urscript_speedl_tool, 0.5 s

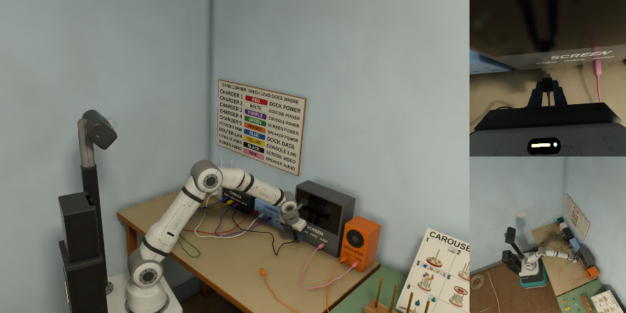R 302 929 1480, 32 90 30, 70 -1 -72, 20. Base. Camera 970, 1 36 93, 100 -3 0

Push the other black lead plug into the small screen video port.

speedl(in_tool([0.012, 0.005, 0.002, 0.00, 0.00, 0.00]), a=5)
rq_move(232)
set_base([0.000, 0.000, 0.000])
